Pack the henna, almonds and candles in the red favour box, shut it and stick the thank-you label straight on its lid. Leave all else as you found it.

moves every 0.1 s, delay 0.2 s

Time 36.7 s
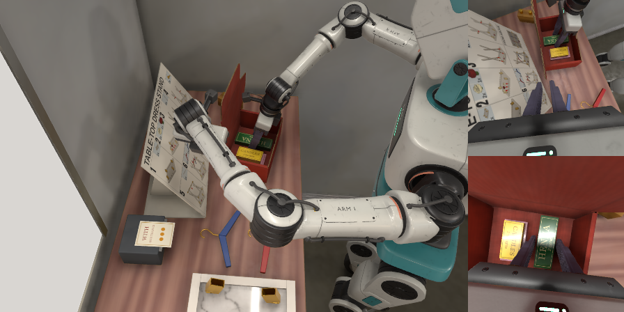C551 R521766479476597507527500596054e592666512 L488718428511592537596500473020e524658341

R501476500500499499500
R502468501500497499466
R503464502501494498500
R505465505501491497500
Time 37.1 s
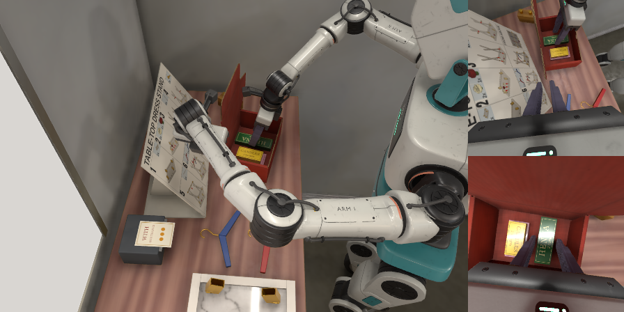C551 R522758479477597507526500596054e593663513 L488718428511592537596500473020e524658341

R506469507502487497500
R506474508502484496500
R505475510502483495500
R503475512503483495500
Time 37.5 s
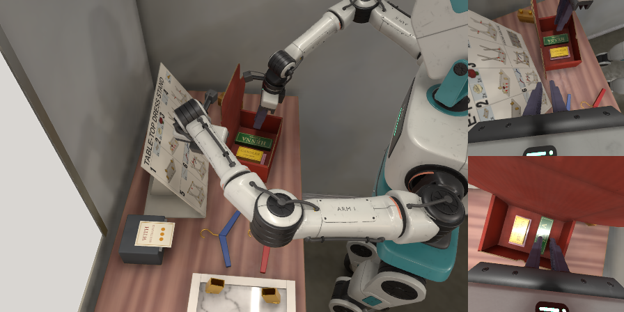C551 R524743482480598506510496599020e598655516 L488718428511592537596500473020e524658341

R501475513503482495500
R499475513503482495500
R497475514503482495500
R496475515503482495500
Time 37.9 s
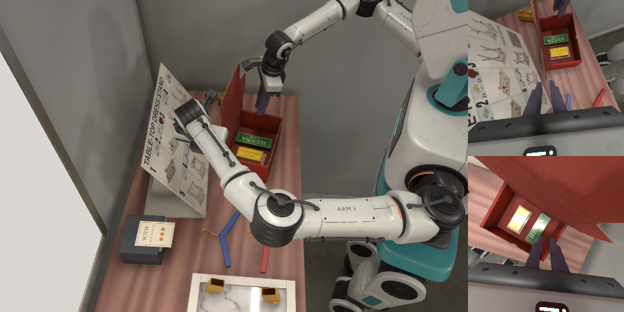C551 R525732487486599505482493598020e600651517 L488718428511592537596500473020e524658341

R496476516503482495500
R495477516503482495500
R494478516503483495500
R493480516503483495500
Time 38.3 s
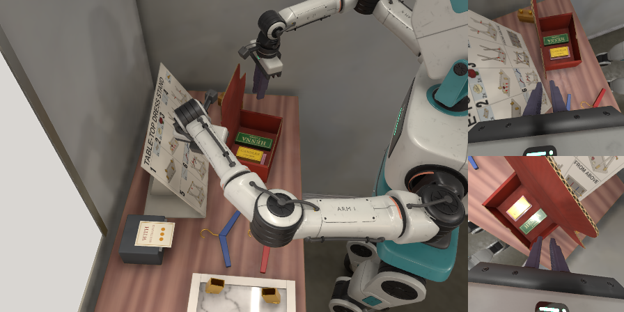C551 R523721494492599506455491589020e600648516 L488718428511592537596500473020e524658341

R493483516503482495500
R492485515503482496500
R491488514503482496500
R491491513503482495500
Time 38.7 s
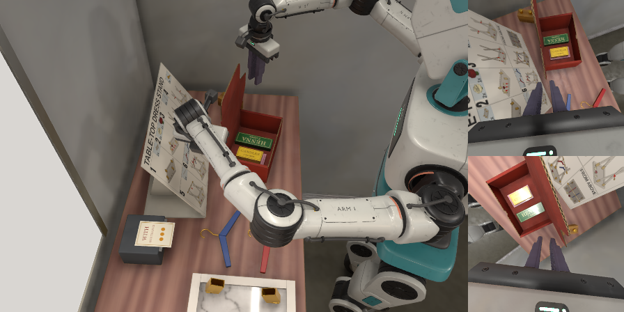C551 R520712501498600508432492573020e596646512 L488718428511592537596500473020e524658341

R491494511503482495500
R490497510503482496500
R489500508503483496500
R489502505503484496500
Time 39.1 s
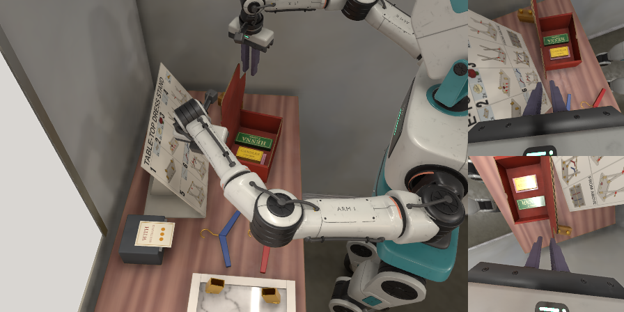C551 R516709506502599512414495551020e591646505 L488718428511592537596500473020e524658341

R490504503502486496500
R492505502502489497500
R495503501501494499500
hold
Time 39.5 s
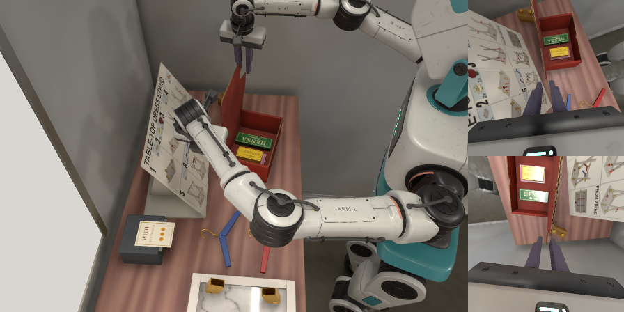C551 R512710508505599516405500530020e584649497 L488718428511592537596500473020e524658341

R500500500
hold
R500500500
R500502501 L501503501
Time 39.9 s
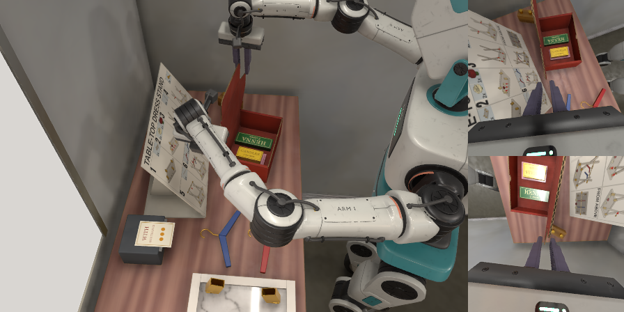C551 R511710508505599516404500527020e583650495 L488718428511592537596500473020e524658341

R500506501 L501506502
R500509502 L501510504
R501511502 L501513506e499503505
R501512502 L502516507e499503506
R501512502 L502518508
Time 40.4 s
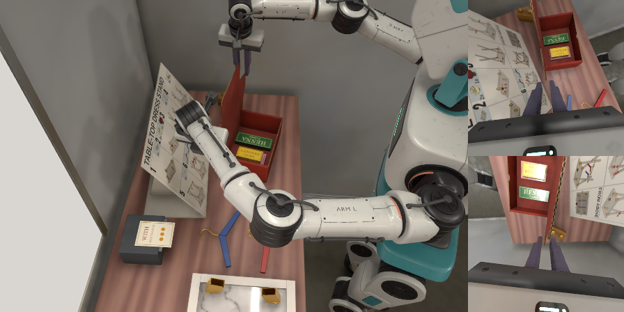C551 R511713509505599516404500527020e583651496 L489721429511592537596500473020e524659342

R500511502 L502518507
R500509501 L502516506
R500506501 L502514505
R500505501 L501511505
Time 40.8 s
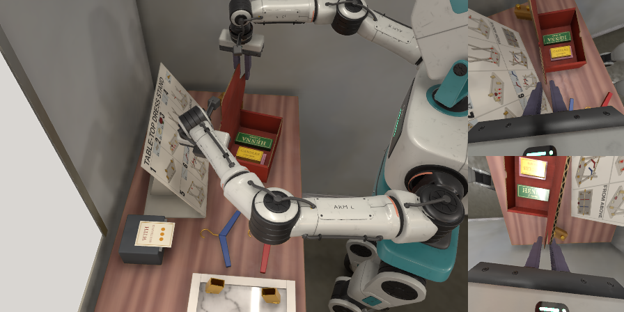C551 R511718510505599516404500527020e583653498 L489728432511592537596500473020e523662344

hold
hold
R500500500500500500480 L500500500500500501480
hold
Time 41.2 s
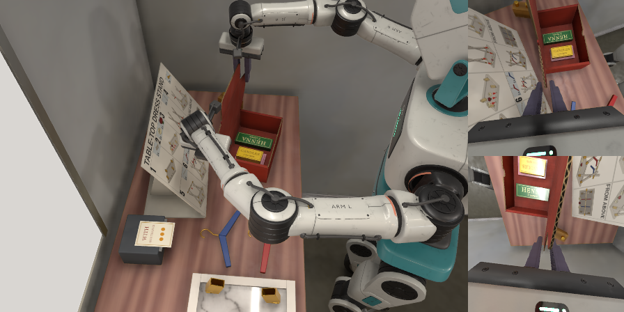C551 R511720510505599516404500527020e583654498 L490733434511592537596500473020e523664346

hold
hold
hold
hold
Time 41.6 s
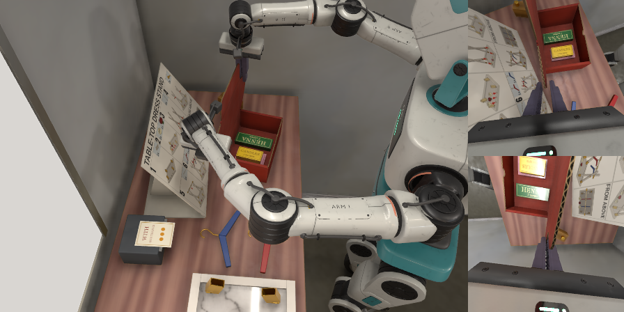C551 R512720510505599516404500527003e583654498 L490733434510592537596500473020e523664346

L500500500
hold
hold
R501500500500502500500 L501500500500498500500
R502500499500504500500 L502500500501496500500
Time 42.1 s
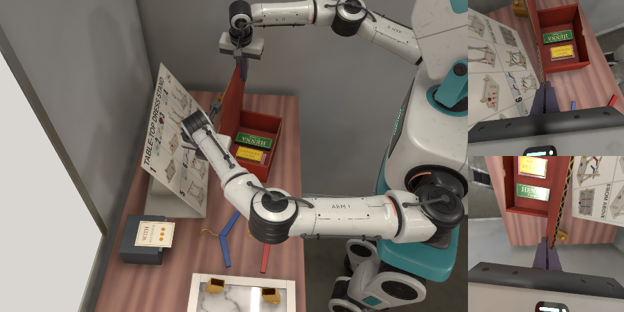C551 R512720510505599517404500527002e583654498 L490733434510592537596500473002e523664346

R503500499500508500500 L504500499501492500500
R504500498500511500500 L507500499500489500500
R505500497500514500500 L508500499501486500500e502490487
R506500497500517500500 L510500500501483499500e502489489
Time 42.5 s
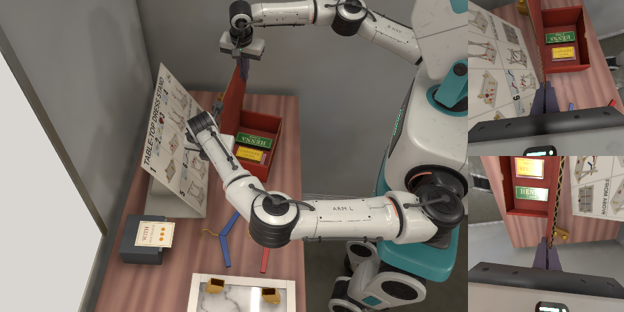C551 R512720510506599516407500536002e584654498 L491733434507592538598500482002e523664343

R507500496500518499500 L510500501500483499500
R506500496500518499500 L511500501500483499500
R506500495500518499500 L511500501500482500500
R506500494500518500500 L510500502500482500500
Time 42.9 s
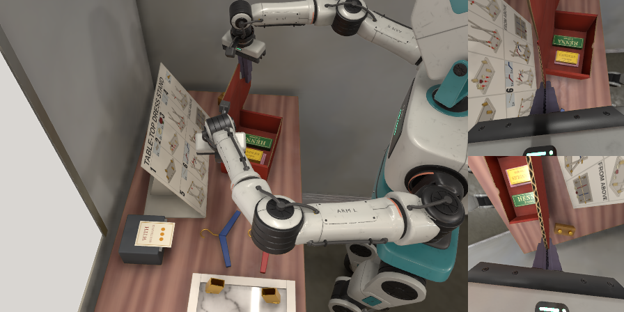C551 R515720508510599514419500558002e584654499 L496733434497592539600500507002e524659338

R505500494500518500500e498497498 L510500503500483499500
R505500494500518499500 L510500504500483499500
R504500494500518499500 L509500505500482500500
R504500493500518499500 L509500505500482500500
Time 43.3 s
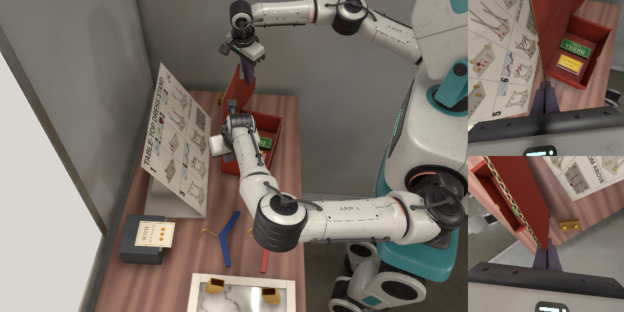C551 R517720506513599511438500578002e584654498 L500733434486592537594500534002e525655337

R504500493500518499500 L508500506500483500500e501488514
R503500493500517499500 L508500506500483500500e501489517
R503500493500517500500 L508500507500482500500
R502500492500518500500 L507500507500482500500
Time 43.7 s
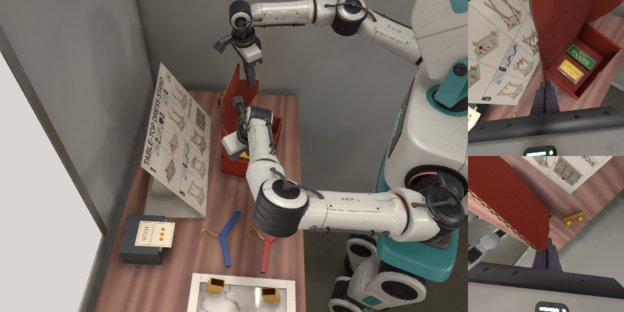C551 R519720503516599507462500592002e583654498 L504733437477592532581500558002e525651342

R502500492500518499500 L507500508500483499500
R501500493500518499500 L506500508500483499500
R501500493500517500500 L506500508500482500500
R500500493500517500500 L506500509500482500500
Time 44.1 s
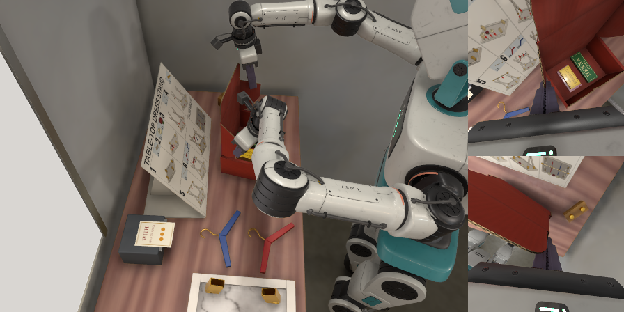C551 R520720500517598502489500599002e583654498 L507733440469592524562500579002e525648351

R500500492500518500500 L505500509500483500500e504496525
R500500493500518500500 L504500509500484500500e505496525
R501501493500515502500 L504502508501485502500
R503502494501512505500 L505503506502487505500
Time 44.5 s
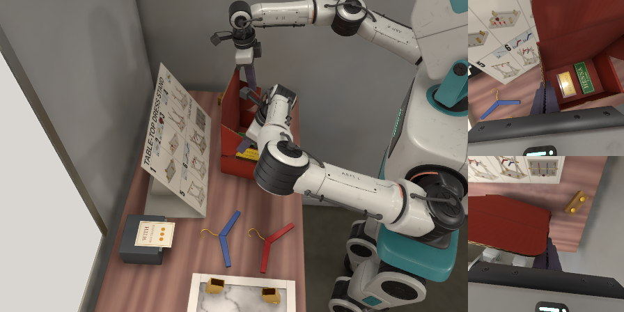C551 R520720497517599498516500599002e583654498 L510733444464592515538500592002e526647361

R506505495502509509500 L506506504503492508500
R510507496502506512500 L506508502503495511500
R513509496503503514500 L507511500504498514500
R514511496504501515500 L507512499504499516500e506502519
